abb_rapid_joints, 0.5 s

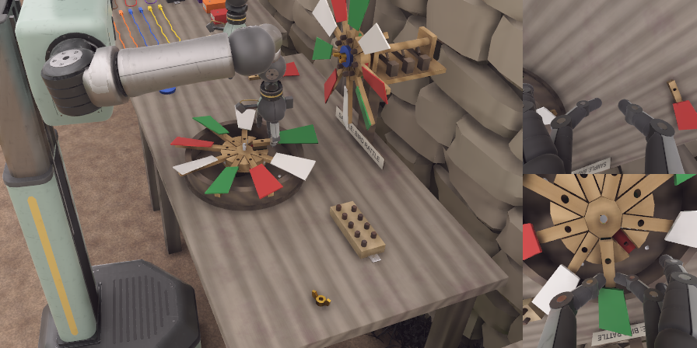R joints 101 10 -114 92 -64 8 83, 526 -1 100, 4 5 -100, 0 100 5, 9, tips 0 -14 143, 23 78 145, 0 12 145, -23 78 145. L joints 110 61 -119 106 -77 10 13, 480 362 140, -5 -6 -100, 50 86 -7, 24, tips 0 22 145, 23 -102 129, 0 -20 146, -23 -102 129. Torso joints 746. Base. Camera 239 -1286 1049, 15 76 -63, 98 -19 1
T_ROB_R: MoveAbsJ [100.9,9.6,-114.5,92.1,-63.9,7.6,82.7], vmax, fine, tool0;
T_ROB_R: g_MoveTo 8.9;
T_ROB_R: Set_thumb [0.0,-14.1,143.1];
T_ROB_R: Set_index [23.0,77.6,145.0];
T_ROB_R: Set_middle [0.0,12.5,145.1];
T_ROB_R: Set_ring [-23.0,78.0,144.8];
T_ROB_L: MoveAbsJ [109.9,61.0,-118.6,106.0,-76.6,10.1,12.9], vmax, fine, tool0;
T_ROB_L: g_MoveTo 23.7;
T_ROB_L: Set_thumb [0.0,21.7,144.8];
T_ROB_L: Set_index [23.0,-102.2,129.1];
T_ROB_L: Set_middle [0.0,-19.6,146.4];
T_ROB_L: Set_ring [-23.0,-102.3,129.4];
Set_torso [746.5];
Set_base [0.0,0.0,0.0];

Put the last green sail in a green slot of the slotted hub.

T_ROB_R: MoveAbsJ [100.6,10.0,-114.5,92.3,-63.7,7.3,82.8], vmax, fine, tool0;
T_ROB_R: g_MoveTo 0.0;
T_ROB_R: Set_thumb [0.0,14.1,126.3];
T_ROB_R: Set_index [23.0,77.7,145.0];
T_ROB_R: Set_middle [0.0,-28.7,117.0];
T_ROB_R: Set_ring [-23.0,78.0,144.7];
T_ROB_L: Set_thumb [0.0,21.1,144.8];
T_ROB_L: Set_index [23.0,-102.3,129.0];
T_ROB_L: Set_middle [0.0,-19.3,146.4];
T_ROB_L: Set_ring [-23.0,-102.2,129.7];
Set_base [0.0,-0.1,0.0];
